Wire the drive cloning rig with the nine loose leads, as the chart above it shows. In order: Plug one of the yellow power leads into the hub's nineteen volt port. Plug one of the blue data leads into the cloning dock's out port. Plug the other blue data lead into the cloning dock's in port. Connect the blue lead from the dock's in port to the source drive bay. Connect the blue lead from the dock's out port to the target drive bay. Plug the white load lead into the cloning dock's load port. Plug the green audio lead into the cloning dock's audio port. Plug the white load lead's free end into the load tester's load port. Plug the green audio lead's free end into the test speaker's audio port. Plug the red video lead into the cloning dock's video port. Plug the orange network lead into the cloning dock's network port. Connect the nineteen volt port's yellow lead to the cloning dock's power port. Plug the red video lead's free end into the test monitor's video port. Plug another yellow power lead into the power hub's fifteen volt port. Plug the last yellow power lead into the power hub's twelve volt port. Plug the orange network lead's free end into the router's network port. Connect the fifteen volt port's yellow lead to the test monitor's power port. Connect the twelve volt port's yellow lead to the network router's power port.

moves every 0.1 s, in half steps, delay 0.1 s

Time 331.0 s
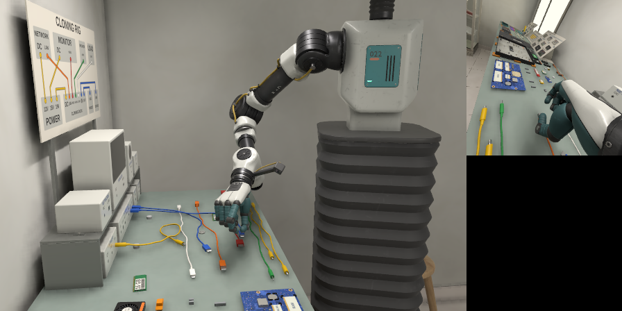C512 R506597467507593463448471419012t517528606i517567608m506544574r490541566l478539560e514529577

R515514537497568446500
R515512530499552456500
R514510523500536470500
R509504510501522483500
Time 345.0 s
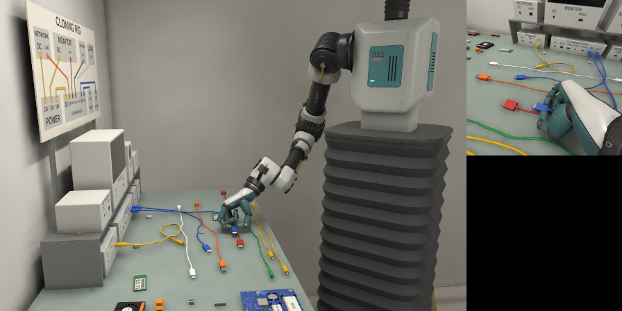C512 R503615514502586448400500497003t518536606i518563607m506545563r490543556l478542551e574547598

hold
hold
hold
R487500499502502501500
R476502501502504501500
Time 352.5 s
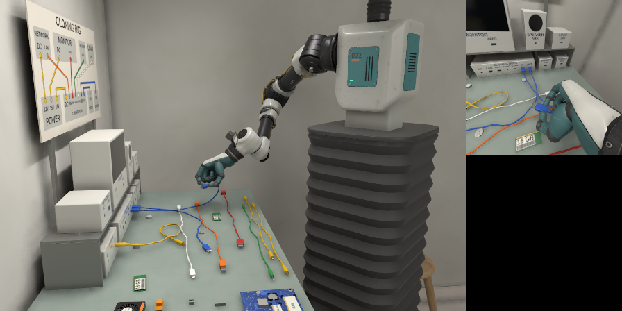C512 R477594559475586455412499548005t518533607i518559609m506545562r490543556l478542550e545517630

R453480532502546501500
R447482538502550501500i502489493l500500501
R437492549502552501500t502513493i503487492
R432502558502550501500t501515492i503485491
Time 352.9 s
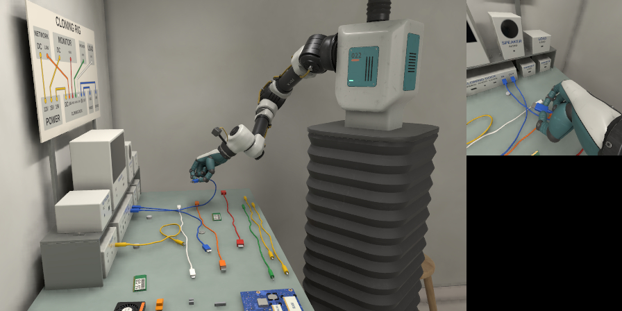C512 R468591565463586464430499571005t518533607i518559609m506545562r490543556l478542550e541519628

R430516568502546501500t502517491i503484489
R427524573502544501500t502518490i501482488l501500500
R428532576502540501500t503520488i503480486
R430534572502536501500
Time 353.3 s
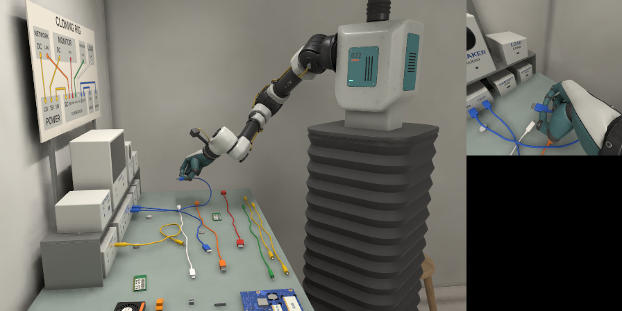C512 R454594579454586478455499590004t518533607i519559609m506545562r490543556l478542551e538525622

R430536572502534501500
R432536567502532501500
R436532553502526501500
R441528536502518501500
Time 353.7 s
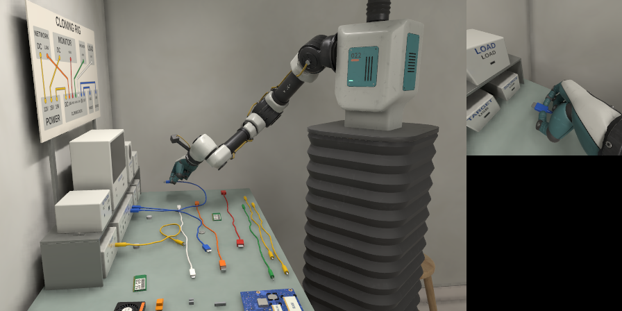C512 R440601594450586490478498597004t518533607i518559609m506545562r490543556l478542551e535535613

R446524520502512501500
R450524509
R452522501502504501500
R452520495
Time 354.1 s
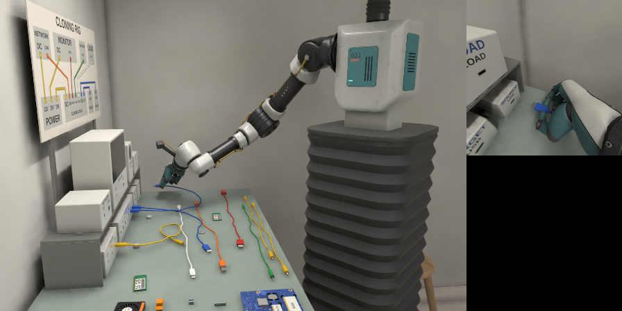C512 R428607600449586495487498599004t519533607i518559609m506545562r490543556l478542551e530542600

R457516493
R465512491
R481506494
hold
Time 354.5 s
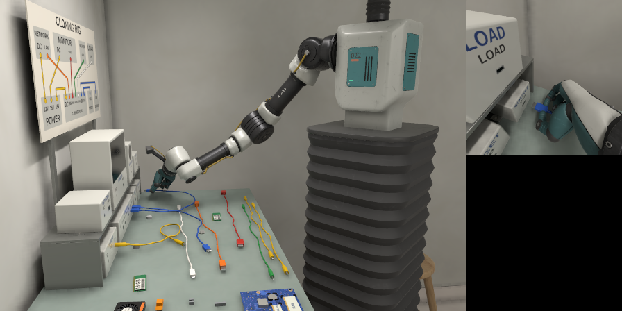C512 R420611599449586496488497599004t519533607i518559609m506545562r490543556l478542551e524545587

Rt501517491i503484490
R503496499t501512494i503488493m500500499r499500499l500500499
Rt501510495i502490494
hold
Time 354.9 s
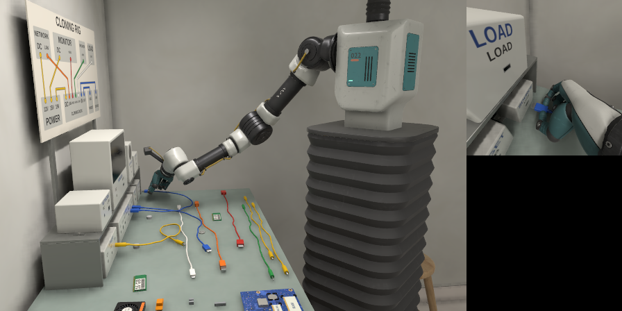C512 R419611599449586496488497599004t518533607i520559609m506545562r490543556l478542550e523545585

Rm500500501l500500501
hold
hold
hold
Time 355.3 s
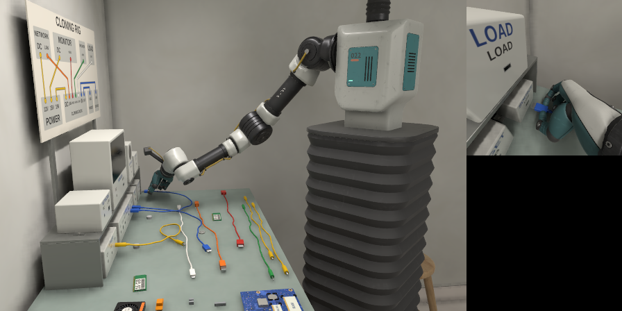C512 R419612599449586496488497599004t518533607i519559609m506545562r489543555l477542550e523545585

hold
R504494500
hold
R504494500
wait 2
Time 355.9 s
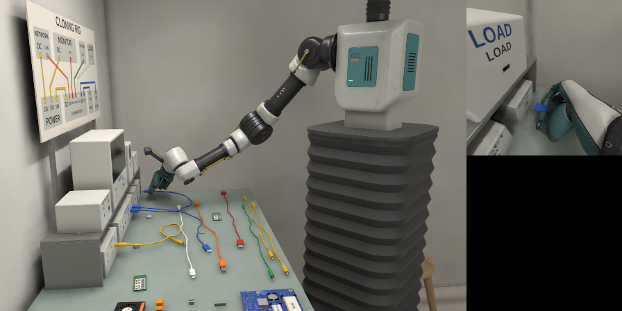C512 R419611599449586496488497599004t518533607i519559609m506545563r489543555l477542551e523545586

hold
R501494498
R496494498499500502500
R493494497
R493496497499500502500
R493496497499500502500
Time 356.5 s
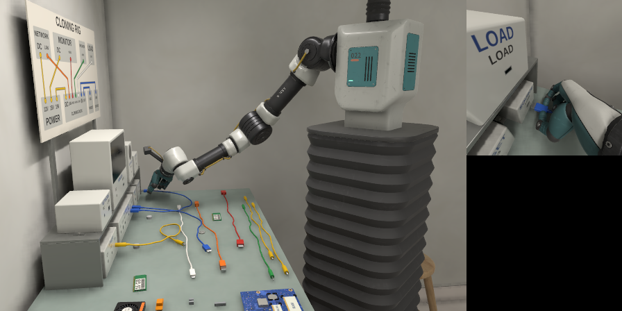C512 R418611599448585496488498599004t518533607i519559609m506545563r489543555l477542551e522545585

R493494497
R494494498
R496496498
R497500501
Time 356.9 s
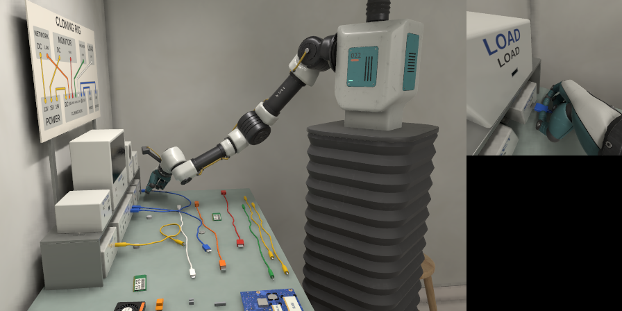C512 R416611598448585496488498599004t518533607i519559609m506545563r489543555l477542551e521545583

R500500500
R502500501
R502500501
R500496500
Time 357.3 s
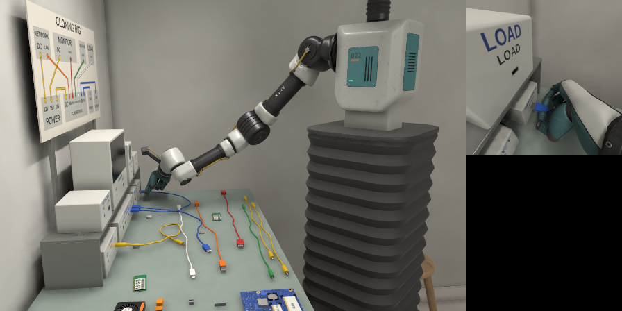C512 R416612599448585496488498599004t518533607i519559609m506545563r489543555l477542551e520545582

R501492498
R499490497
R497492497t502510495i501489493r500500501
R497494497t502509496i501490494
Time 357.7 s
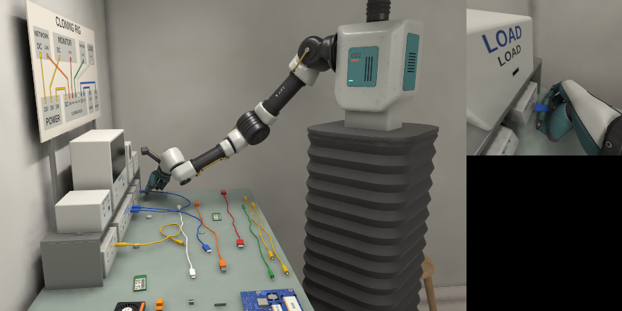C512 R415611599448585496488498599004t518533606i519559609m506545563r489543555l477542551e520545581

Rt502512495i502488493
Rt502514493i503487492
Rt502516492i503485491l501500500
Rt502517491i502483489
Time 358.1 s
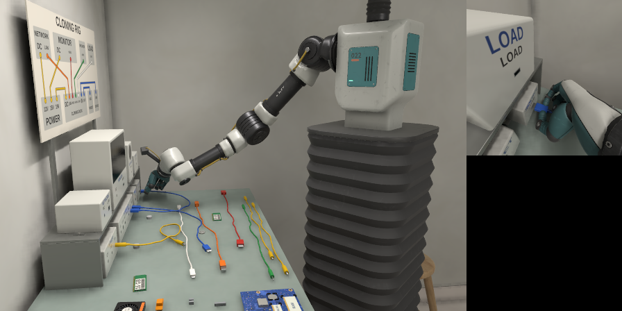C512 R415611599448585496488498599004t519533606i521559609m506545563r489543556l477542551e520545581

Rt502519490i501481487
Rt503520489i503480486
R499496497
R496496498
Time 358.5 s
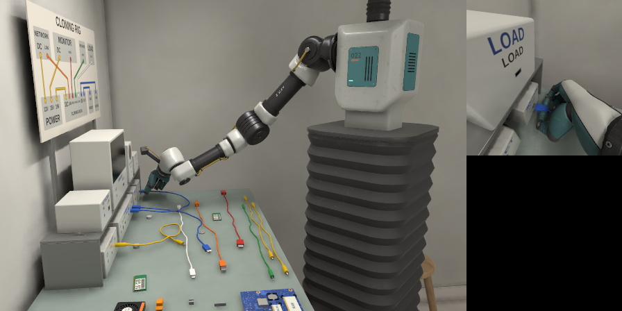C512 R415611598448585496488498599004t518533607i518559609m506545563r489543556l478542551e520545581

hold
hold
Rt504521487
R496496498501500503500t504525483i506477482
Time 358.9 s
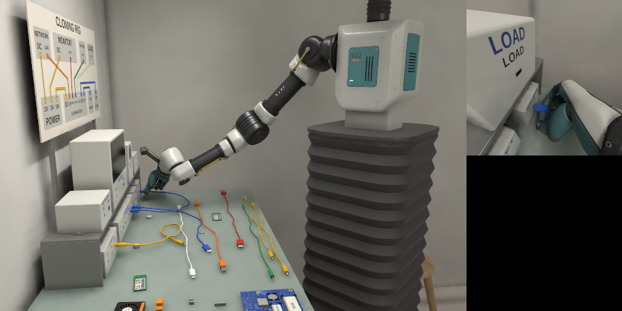C512 R415611598448585496488498599004t518533607i518559609m506545563r489543556l478542551e519544580

R496494498500504504500
R494494498500506504500i506476482
R494492498501508503500
R493492497t505526483
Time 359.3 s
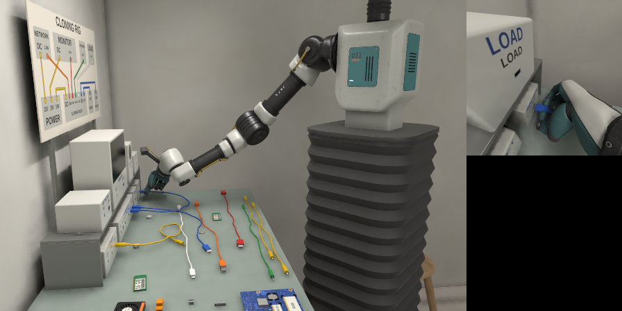C512 R415611598446584497491497600004t518533607i518559609m506545563r489543556l478542551e519545579

R491492496499504502500
R489494495
R487494494499500502500
R485492494
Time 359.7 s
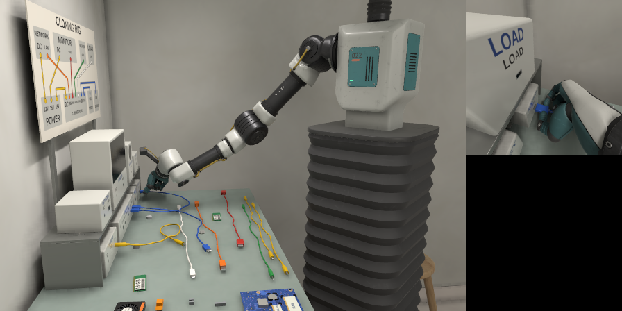C512 R414612599445584499493497600004t517533607i518559609m506545563r489543556l478542551e518544577

R483492493
R482492492
R482492492
hold
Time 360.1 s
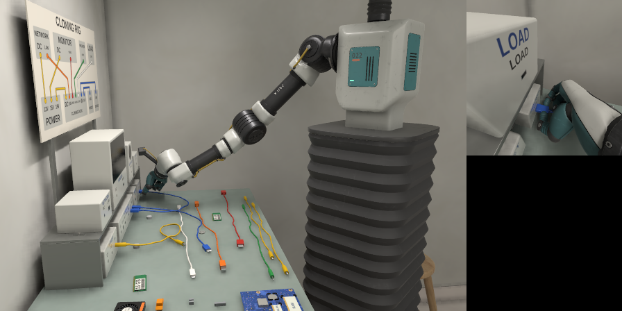C512 R413612598446584499493497600004t516533607i518559609m506545563r489543556l478542551e516543574

Rt505525483
hold
hold
R498492495
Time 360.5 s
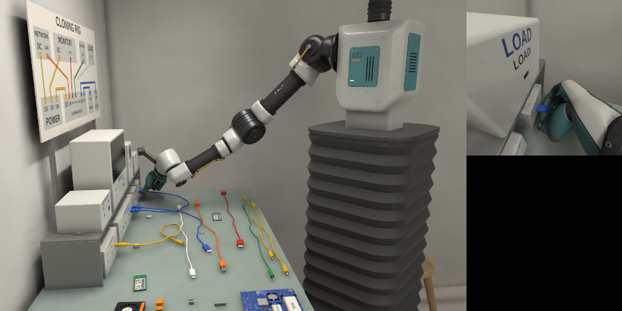C512 R412612598445584499493497600004t516533607i518559609m506545563r489543556l478542551e515543573

R502492496t504520488i505480487
R503492497t501507497i501492497
Rt500499500i500501500
Rt500496501i500503500
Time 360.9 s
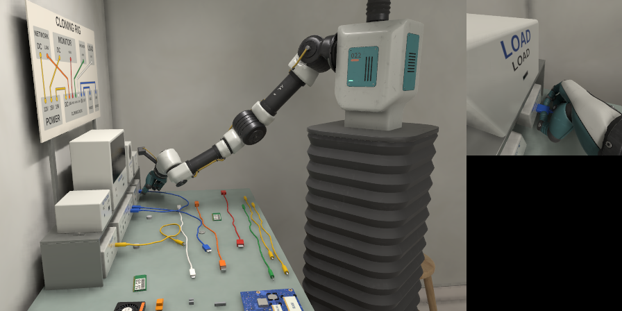C512 R412611598445584498493497600004t516533607i518559609m506545563r489543556l478542551e516544575

Rt500494501i500505499
Rt500491499i499510498m500499505r500498503l501498502
R503496497t501496500i499507499m500498507r500499503l500499503
Rt501499499i499503499m500498507r500498506l501498506
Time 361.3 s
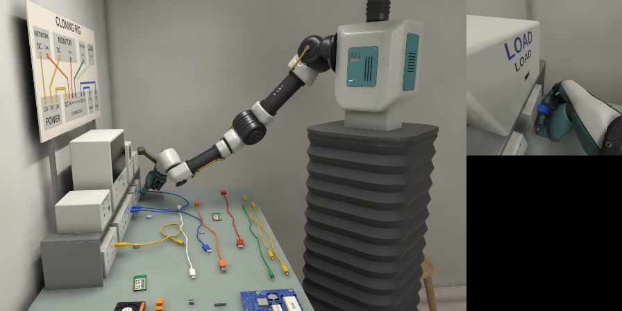C512 R412611598445584498493497600016t516525607i517567608m506544565r490542558l478541552e516544576

Rm500500506r500499504l500499503
Ri500499500m500500505l501498503
Rr500500502l501499503
hold
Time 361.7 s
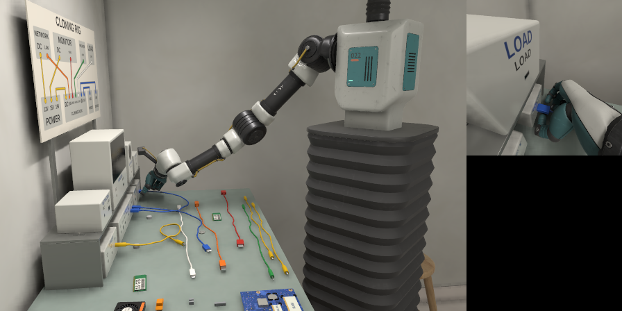C512 R412611598445584498493497600015t517526606i517568608m506543573r490541562l478539557e517544575

Rr500500502
Rr500500502
R508490501
R517480501
R531470504
R543468506501500498500
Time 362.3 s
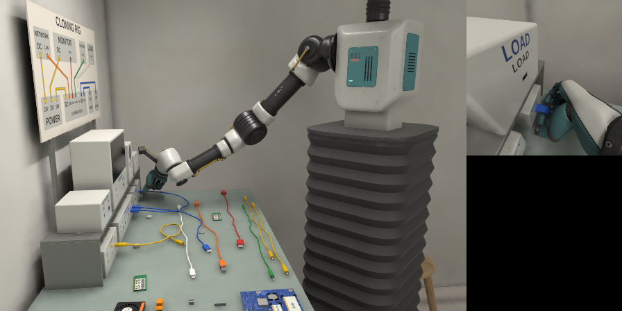C512 R413610598445584498493497600015t517526606i517568608m506543574r490541565l479539559e518544578

R558468503500498496500
R573468492498492495500l500500501
R581472474499482493500i500499500
R577482437500466496500
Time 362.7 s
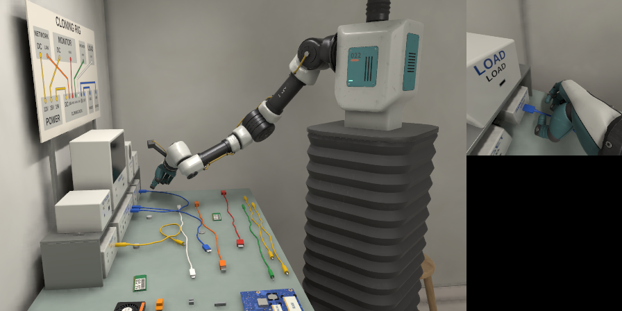C512 R424604598447585497491498600015t517526606i517568608m506543574r490541565l479539559e527543595

R567490405499450497500
R561496383498440499500
R559498377500438500500
R557498378500438500500
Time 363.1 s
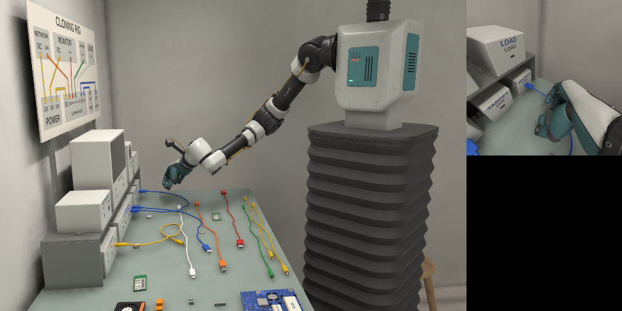C512 R438602582451586482463498593014t517526606i517567608m506543574r490541566l479539560e537541608

R557498378498436499500
R556498380498436499500
R557500378498438499500
R557498378498438499500
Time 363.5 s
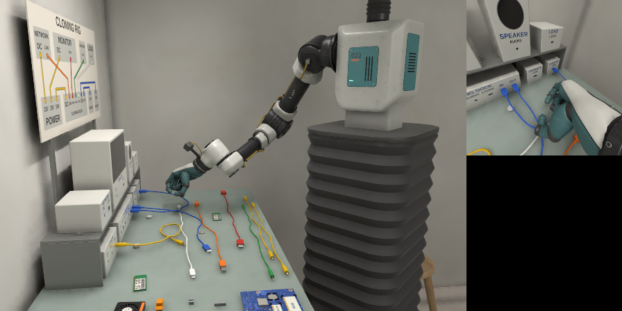C512 R449602559463586464429499570014t517526606i517567608m506543574r490541566l479538560e546544609

R555498378498438499500
R555498378500438500500
R555498376500436500500
R555498376500436500500
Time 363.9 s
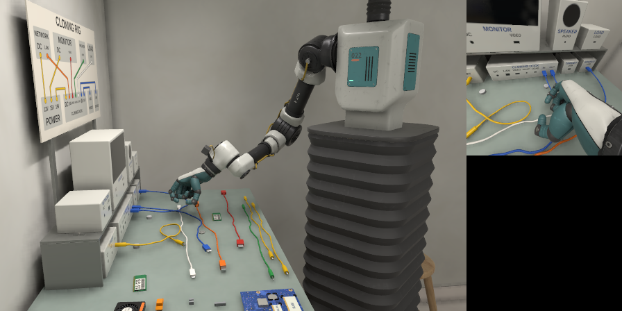C512 R461603535481586452407499536014t517526606i517567608m506543574r490541566l479538560e553551603

R555498378498438499500
R555502378499438497500
R552510383499440497500
R545526400500444500500
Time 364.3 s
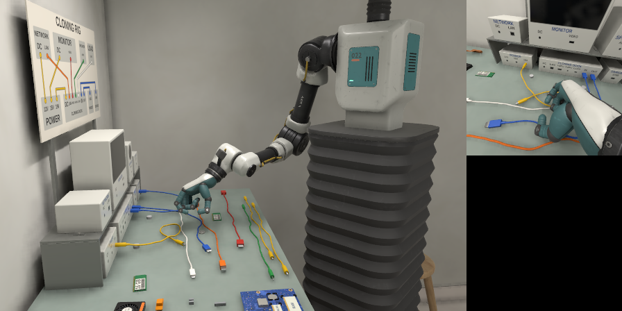C512 R473603512502586449400500496014t517526606i517567608m506543574r490541566l479538560e558558590

R536538422500454500500
R525540447500468500500
R513532469500480500500
R506518485500490500500
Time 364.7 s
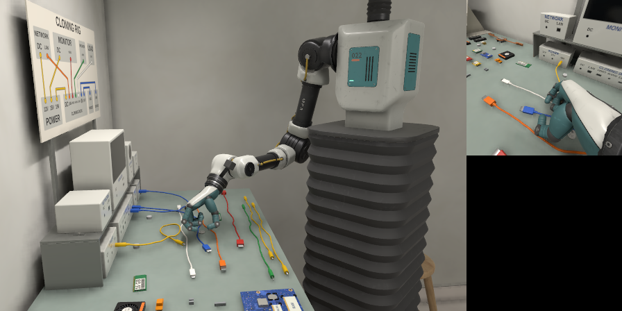C512 R481609496518586452406500465014t517526606i517567608m506543574r490541566l479538560e558562578

hold
hold
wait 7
R500500500
hold
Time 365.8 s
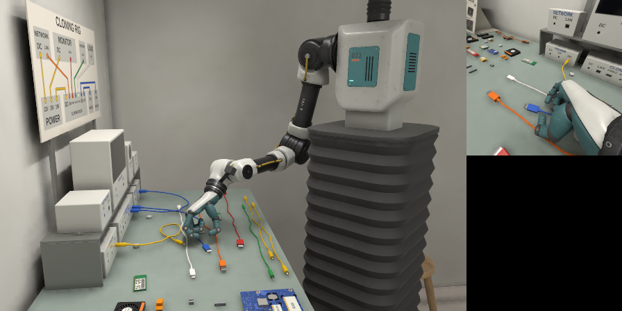C512 R481612494520586453408500461014t517526606i517567608m506543574r490541566l479539560e558563576

R501498498
hold
hold
R504502491500498500500
R505508483501496498500
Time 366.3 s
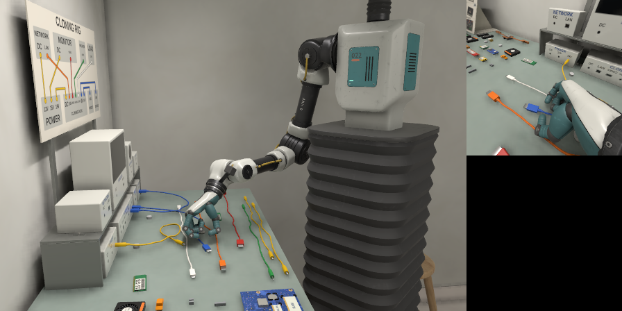C512 R481612494520586453408500461014t517526606i517567608m506543574r490541566l479538560e557563576

R507512475501494498500
R507514473500494500500
R507514479500494500500
R506514485
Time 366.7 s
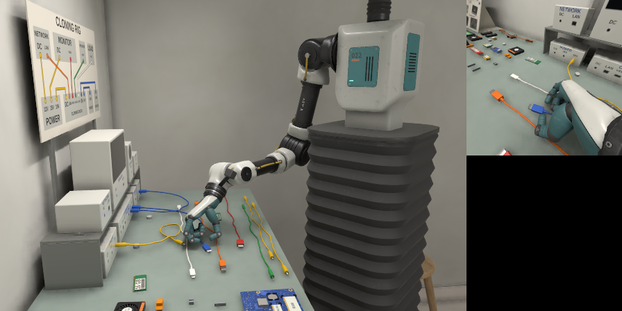C512 R482614491522586453409500458014t517526606i517567608m506543574r490541566l479538560e557563572

R503514493
R504512495
R502506496
hold
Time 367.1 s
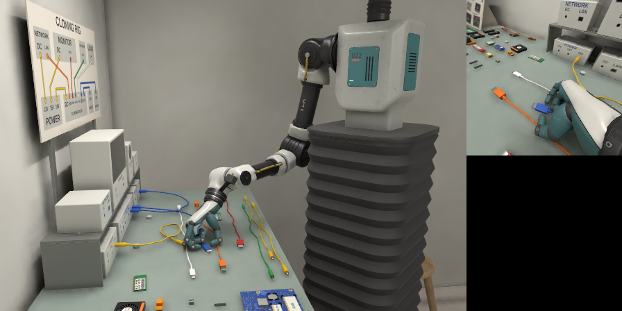C512 R483618489523586454410500456014t517526606i517567608m506543574r490541566l479538560e558564570

Rt500501500
Rt501505500i501495500
hold
Ri500495500
R501500498t500504500i500495500
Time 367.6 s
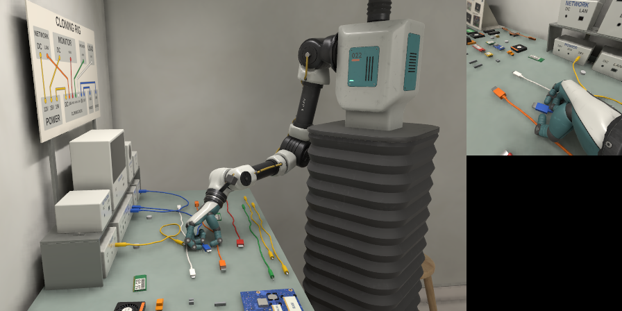C512 R483618489523586454410500456011t517527606i518564608m506543574r490541566l479539560e558564569

Ri501495500
Rt500504500i501495500
Rt500504500i501495500
Rt500501499i500499499
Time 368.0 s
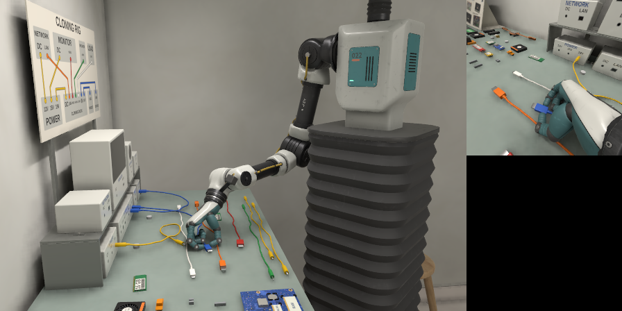C512 R483618489523586454410500456007t518529607i519559608m506543574r490541566l479538560e558564569

Rt500505498i501495498m500500499r500500499l500501499
Rt500509496i501492496m500500497r500500497l501500497
Rt500511496i501490495l501501497
Rt500510495m500500497r500500497
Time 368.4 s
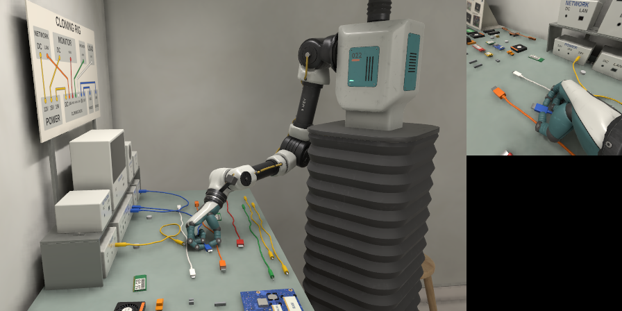C512 R483618489523586454410500456005t518531607i519558608m506543573r490541564l478539559e558564569

Rt500510495i502489494m500500497r500500497l501501497
Rm500500497
Rt500510495m500500497r500500497l500500498
Rm500500497r500501497l500500498
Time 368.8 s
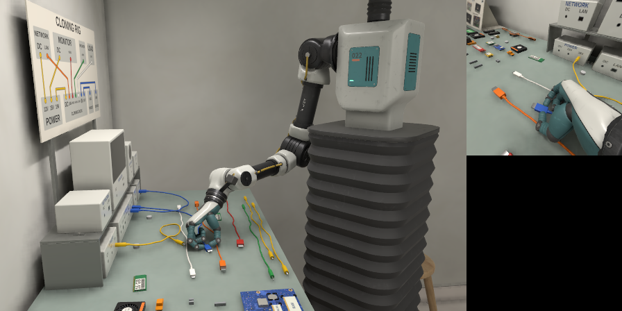C512 R483618489523586453410500456004t518532607i518558609m507543568r490541560l479540555e558564569

R501494498t501516492i503484491m500500497l500500498
R500484500t502520488i505480487m500500497r500501498l500501498
R498472504500502500500t501519489i504481488r500501498
R495464511500506500500t501514492i503485491m500501498r500501498l500501498
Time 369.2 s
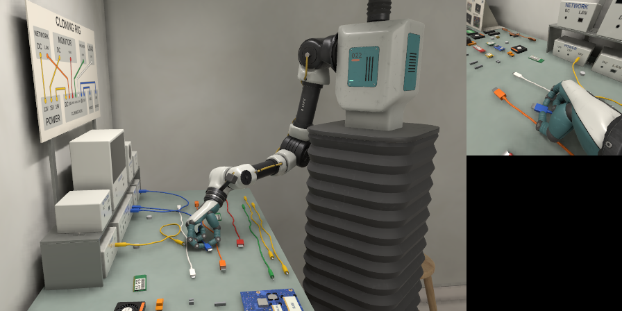C512 R483616489523586454410500456004t518532607i518558609m507543565r490542558l478540552e558564570

R490454524500514500500t500510494i502489493m500501498r500501498
R483442539500524500500l500501499
R477428553500532500500m500501499
R472422566500538500500
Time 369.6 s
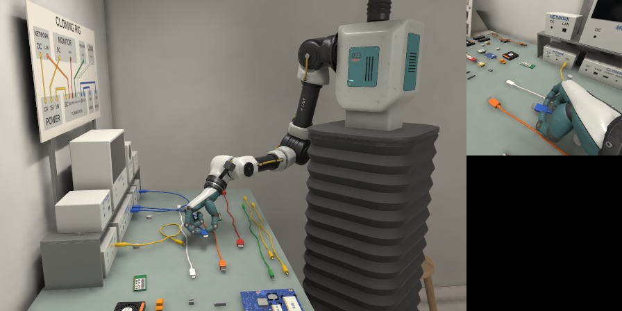C512 R480607494517586451406500467004t518532607i518558609m507544562r490543556l478542551e558563575

R465422576500544500500t501512493i503487492
R459432585500550500500t501514492i503485490
R457446590500552500500t501516491i503483489
R457460590500554500500t502517490i503482488
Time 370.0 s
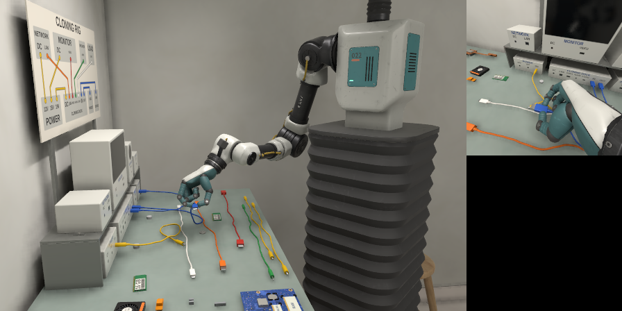C512 R472593510502585448400500497004t518532607i520558609m507545562r490543555l478542551e556559589

R456470592500556500500t502519489i502480486
R456476592500556500500t503520488
R455478594502556501500i505479485
R456478592502556501500
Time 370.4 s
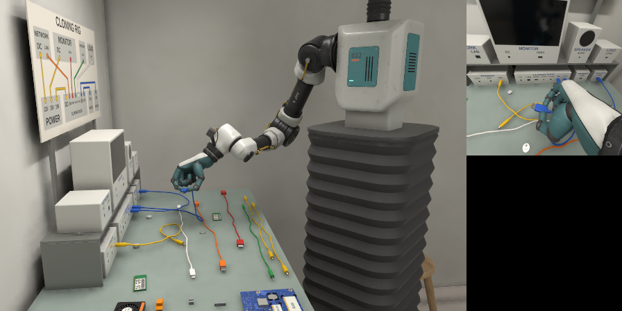C512 R463587528483585450406501533004t518532607i519558609m507545562r490543555l478542551e550550602

R455480594503556499500
R453484593501556498500
R455488594501556498500
R456492592502556501500
